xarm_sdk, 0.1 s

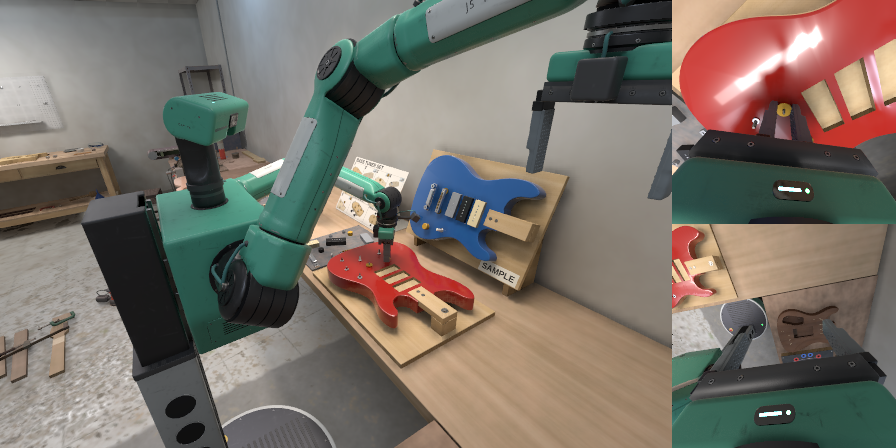R 387 -569 543, 0 0 -100, 0 -100 0, 110. L 578 38 82, 0 0 -100, -68 -73 0, 20. Base. Camera -19 -737 655, 42 81 -41, 87 -49 -6
right.set_servo_cartesian([386.7, -569.2, 542.6, -179.9, 0.1, 0.0])
right.set_gripper_position(850)
left.set_servo_cartesian([578.3, 37.7, 82.1, 180.0, 0.0, -42.8])
left.set_gripper_position(152)
base.move(0.0, 0.0, 0.0)

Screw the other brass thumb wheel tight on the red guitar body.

right.set_servo_cartesian([386.9, -569.2, 542.5, -180.0, 0.1, 0.0])
left.set_servo_cartesian([578.2, 37.9, 82.2, 179.9, 0.1, -43.3])
left.set_gripper_position(270)
base.move(-0.1, 0.0, 0.0)
